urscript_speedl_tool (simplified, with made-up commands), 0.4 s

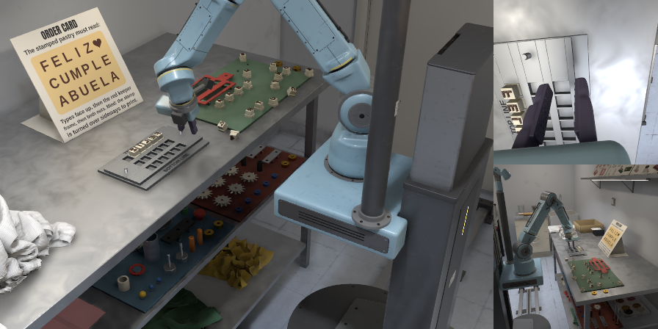R -151 819 1432, 13 94 30, 90 1 -44, 27. Base. Camera 1739, -1 55 84, 100 1 0

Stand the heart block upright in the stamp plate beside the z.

speedl(in_tool([0.137, 0.160, 0.057, -0.01, 0.49, -0.16]), a=5)
rq_move(159)
set_base([0.000, 0.000, 0.000])
